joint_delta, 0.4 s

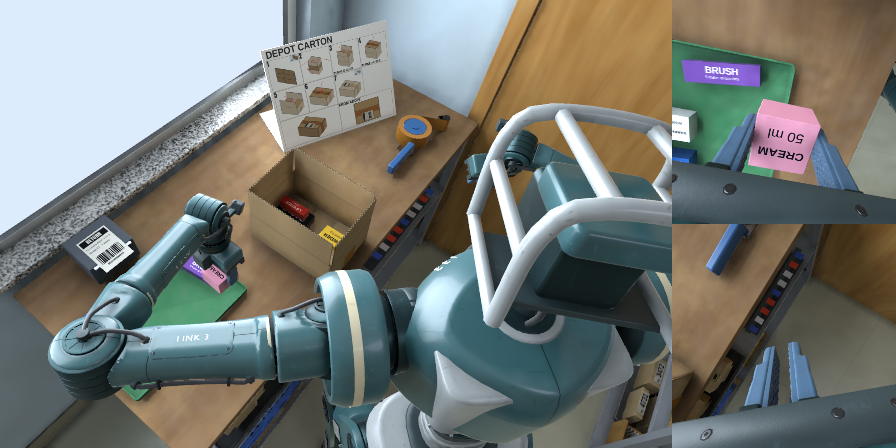R joints 66 50 -67 116 -123 90 61, 487 -208 220, 39 -2 -92, -2 -100 2, 12. L joints 46 92 -61 121 -96 77 -18, 324 411 166, 0 0 -100, -74 -67 0, 53. Torso joints 447. Base. Camera -160 312 1038, 55 -16 -82, -15 -98 9

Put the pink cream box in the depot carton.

R499500499500499498500500 L671313505514521704687492 T501 B500500500
